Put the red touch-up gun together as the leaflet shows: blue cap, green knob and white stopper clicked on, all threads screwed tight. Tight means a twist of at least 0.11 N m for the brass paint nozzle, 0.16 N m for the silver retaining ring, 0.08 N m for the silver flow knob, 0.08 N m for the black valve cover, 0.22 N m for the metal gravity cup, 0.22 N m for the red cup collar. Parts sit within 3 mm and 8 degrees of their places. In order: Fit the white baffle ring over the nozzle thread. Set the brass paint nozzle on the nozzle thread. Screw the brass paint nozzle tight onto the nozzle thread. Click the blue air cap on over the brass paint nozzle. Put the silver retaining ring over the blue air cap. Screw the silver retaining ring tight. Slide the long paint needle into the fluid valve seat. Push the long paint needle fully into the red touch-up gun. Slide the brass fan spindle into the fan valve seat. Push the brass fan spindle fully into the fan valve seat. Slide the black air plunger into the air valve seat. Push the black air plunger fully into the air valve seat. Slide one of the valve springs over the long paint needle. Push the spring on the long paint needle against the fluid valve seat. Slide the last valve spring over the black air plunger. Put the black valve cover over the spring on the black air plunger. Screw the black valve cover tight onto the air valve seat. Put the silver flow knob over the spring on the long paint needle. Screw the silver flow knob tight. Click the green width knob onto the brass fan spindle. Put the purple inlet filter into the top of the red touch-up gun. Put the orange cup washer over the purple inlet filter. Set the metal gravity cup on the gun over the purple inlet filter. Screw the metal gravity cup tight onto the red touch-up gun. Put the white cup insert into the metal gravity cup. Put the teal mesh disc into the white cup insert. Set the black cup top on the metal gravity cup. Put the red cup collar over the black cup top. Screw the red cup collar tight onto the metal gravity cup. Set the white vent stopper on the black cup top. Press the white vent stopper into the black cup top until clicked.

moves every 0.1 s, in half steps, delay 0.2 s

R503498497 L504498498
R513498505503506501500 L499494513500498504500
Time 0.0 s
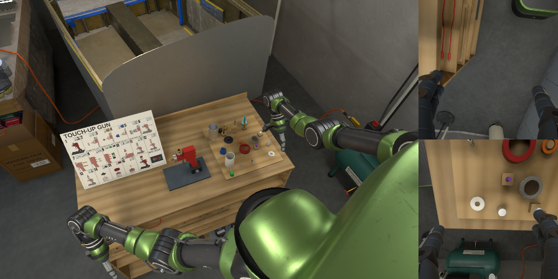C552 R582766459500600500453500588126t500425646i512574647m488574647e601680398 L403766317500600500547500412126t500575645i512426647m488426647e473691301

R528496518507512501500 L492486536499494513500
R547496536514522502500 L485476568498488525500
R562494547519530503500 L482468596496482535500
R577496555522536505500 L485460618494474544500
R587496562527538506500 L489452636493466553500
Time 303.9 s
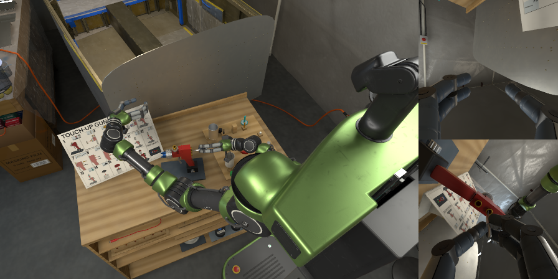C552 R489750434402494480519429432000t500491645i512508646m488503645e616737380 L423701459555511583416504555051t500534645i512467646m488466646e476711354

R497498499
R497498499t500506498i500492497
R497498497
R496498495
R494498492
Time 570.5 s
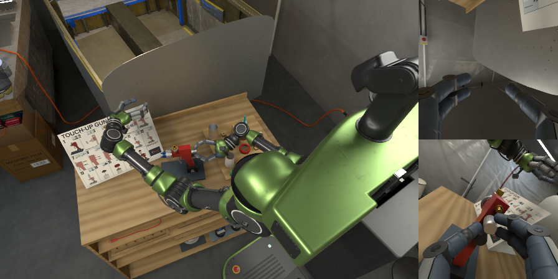C552 R484751430401500487490436577015t500483645i512516647m488516647e602733393 L423701459555511583416504555051t500534645i512467646m488466646e476711354

R504498498431498492500t500508497i500494498m500493498
R504496498398498488500t500507497i500494498m500493497
R504496498384498486500t500509497i500493498m500491497
R504496498409500488500t500511496i500491497m500489496
R504498500447500493500t500510496i500492497m500490496
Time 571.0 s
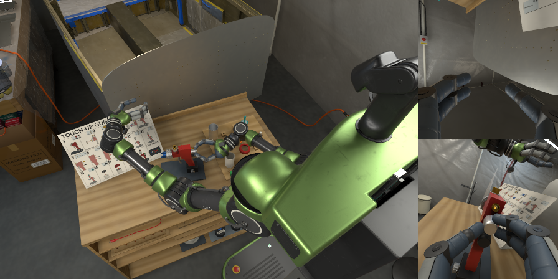C552 R484751429401500487487472595011t500486644i512514646m488515646e600732396 L423701459555511583416504555051t500534645i512467646m488466646e476711354

hold
Rm500491497
R504498498
Rt500512495i500490497m500489496
Rt500508497i500494498m500493498
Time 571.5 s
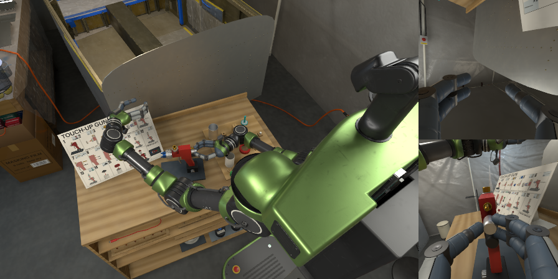C552 R484751429401500487487504599011t500486644i512514646m488514646e599732397 L423701459555511583416504555051t500534645i512467646m488466646e476711354

R504498498503500501500t500501500i500499500m500499500
R504498498517500503500t500499500i500501500m500501500
R504500498553500507500t500497500i500503500m500502500
R504500498588500511500m500502500
R504500500614500515500
R504500500607500514500
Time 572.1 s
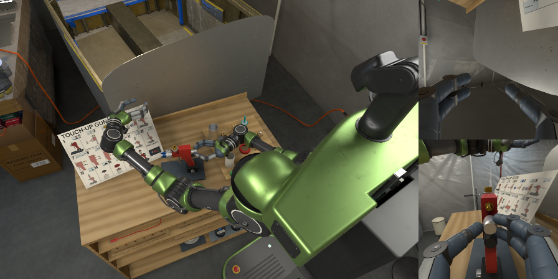C552 R484751429401499487487480597016t500483644i512517646m488516647e600732396 L423701459555511583417504555051t500534645i512467646m488466646e476711354

R503498501574500509500
Rt500499500i500501500m500501500
R502498499512500501500
Rt500499500
hold
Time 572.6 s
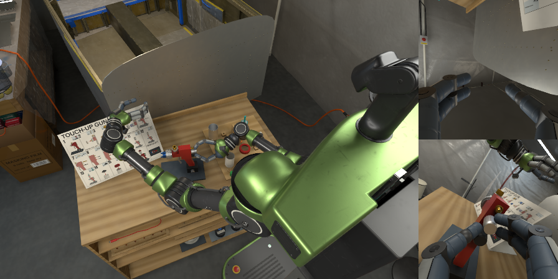C552 R484751430401500487490436576018t500482644i512517646m488518647e602733393 L423701459555511583416504555051t500534645i512467646m488466646e476711354

Rt500500501i500499501m500497500
R504498500498500501500t500502501i500496501m500495500
R504498500497500499500t500503501
R504498498496500500500t500502501i500499500m500499500
R504498498493500499500t500503498i500497498m500497498
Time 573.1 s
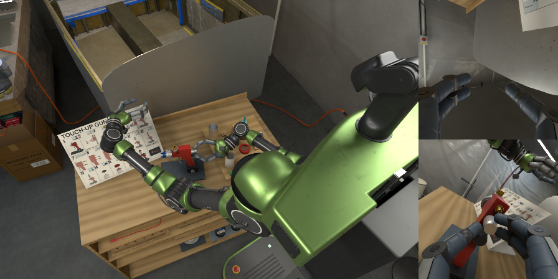C552 R484751430401500487490436576015t500483645i512516647m488516647e602733393 L423701459555511583416504555051t500534645i512467646m488466646e476711354

R503498497465500496500t500508496i500494497m500493497
R502498499431500492500t500510495i500491496m500490496
R504498498398500487500t500510496i500491497m500489496
R504496498386500485500
R504496498409498488500t500511496i500491497m500489496
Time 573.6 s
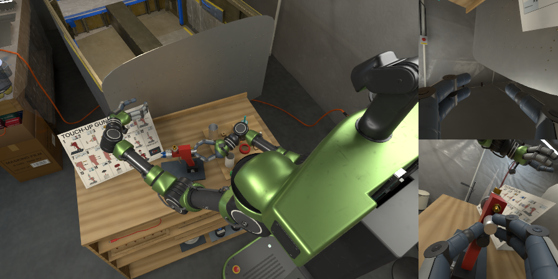C552 R484751429401500487488464593011t500486644i512514646m488514646e601733395 L423701459555511583416504555051t500534645i512467646m488466646e476711354

R504498498447498493500t500512494i500490496m500487495
Rt500514493i500489495m500486494
Rt500512495i500490496m500488495
Rt500514494i500489495m500486494
hold
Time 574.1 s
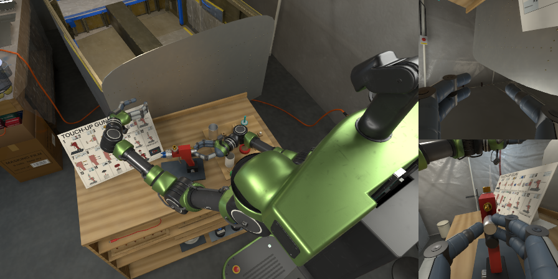C552 R484751429401500487487504599010t500486644i512513645m488514646e599732397 L423701459555511583416504555051t500534645i512467646m488466646e476711354

Rt500508497i500493498m500492497
R506498499503500501500t500501500i500499500m500499500
R506498499517500503500t500499500i500501500m500501500
R504500498553500507500t500498500i500502500m500502500
R504500498589500513500m500502500
R502500499614502515500
R504500500608500515500t500499500
R503498501572500509500t500500499i500500499
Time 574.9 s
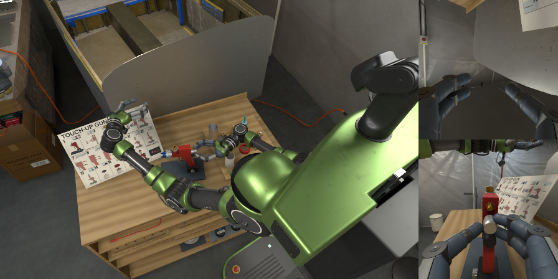C552 R484751429401500487487472595016t500484644i512516646m488517646e601733395 L423701459555511583417504555051t500534645i512467646m488466646e476711354

R504498500535500504500
Rt500501500
hold
R502498499500500500500
Rt500498502i500500501m500498500
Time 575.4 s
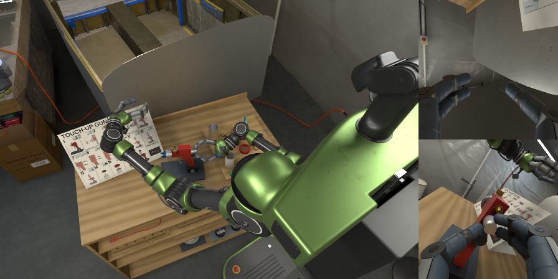C552 R484751430401500487490436576016t500484644i512516645m488517646e602733393 L423701459555511583416504555051t500534645i512467646m488466646e476711354

Rt500496501i500498501m500496500
R502498499498500501500t500497501
Rt500499501i500499501m500499500
R504500498493500499500t500507498i500497499m500496498
R504498498467500495500t500514495i500492497m500490496
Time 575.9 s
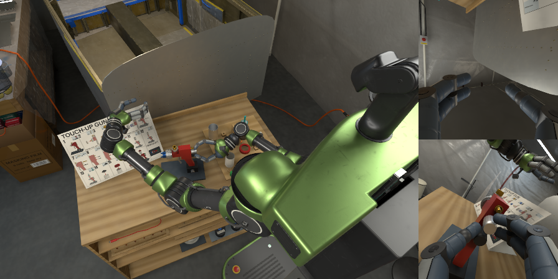C552 R484751430401499487490437577018t500480645i512515646m488515647e602733393 L423701459555511583416504555051t500534645i512467646m488466646e476711354

R503498497430500490500t500519492i500488495m500486494
R504496498398500487500t500513494i500490496m500487495
R504496498384500486500t500512495
R504496498409498488500t500509496i500493497m500489496
R504498498447498493500m500490496
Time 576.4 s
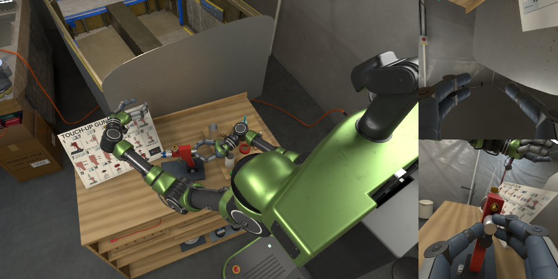C552 R484751429401500487488481597011t500486644i512514646m488514646e600732396 L423701459555511583416504555051t500534645i512467646m488466646e476711354

Rt500508497
hold
Rt500510496i500492497m500489496
Rt500512495i500490496m500487495
Rt500507497i500494498m500492497
R504498498503500501500t500501500i500499500m500499500
R504498498517500503500t500499500i500501500m500501500
R504500498552500508500t500497500i500503500m500503500
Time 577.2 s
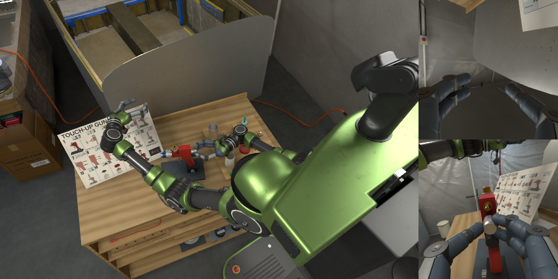C552 R484751429401500487487504599011t500486644i512514646m488514646e599732397 L423701459555511583416504555051t500534645i512467646m488466646e476711354

R504500498589500513500
R503500501614502515500
R504500500608500515500t500501500
R503498501572500509500t500501500
R504498500535500504500t500499500i500501500m500501500
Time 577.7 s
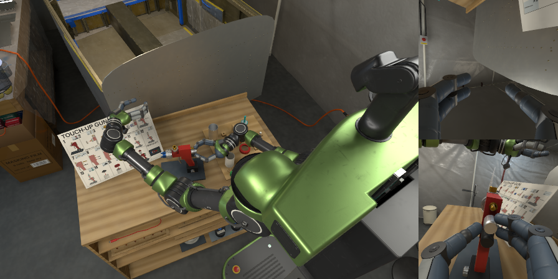C552 R484751429401500487488456589017t500483644i512517646m488517646e602733394 L423701459555511583417504555051t500534645i512467646m488466646e476711354

Rt500498501
hold
R502498499500500500500
hold
Rt500503501i500497501m500496501
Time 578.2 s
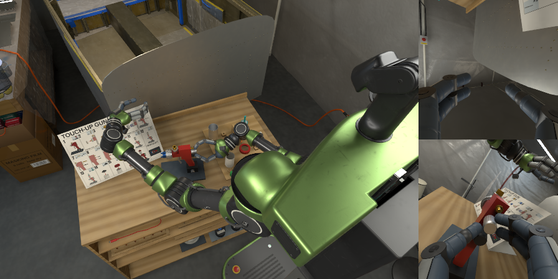C552 R484751430401500487490436576019t500482645i512518646m488518646e602733393 L423701459555511583416504555051t500534645i512467646m488466646e476711354

hold
R504498498498500501500t500504500i500496500m500495500
R504498498496500500500t500502499i500499499m500498499
R504500498488500499500t500507497i500495498m500494497
R504498498456500494500t500507497m500493497
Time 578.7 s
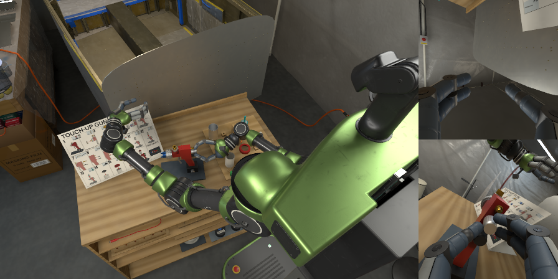C552 R484751430401499487490436577014t500484646i512515647m488516647e602733393 L423701459555511583416504555051t500534645i512467646m488466646e476711354

R504498498421500489500t500509496i500494498m500492497
R504496498391500485500t500510496i500493497m500490496
R504496498389500486500t500511495i500492497m500489496
R504496500419498490500t500512495i500491497m500488496
Rt500514494i500490496m500487495
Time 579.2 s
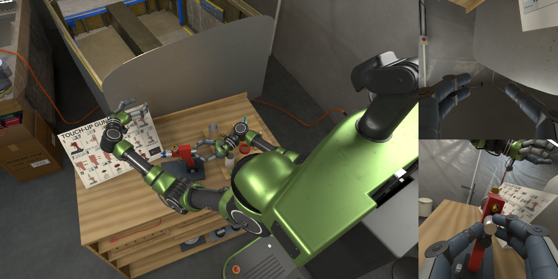C552 R484751429401500487488477597011t500486644i512514646m488515646e600732396 L423701459555511583416504555051t500534645i512467646m488466646e476711354

Rt500515493i500488495m500485494
Ri500489496
Rm500486494
hold
Rt500507497i500495498m500493498
R505500498503500501500t500499500i500501500m500501500
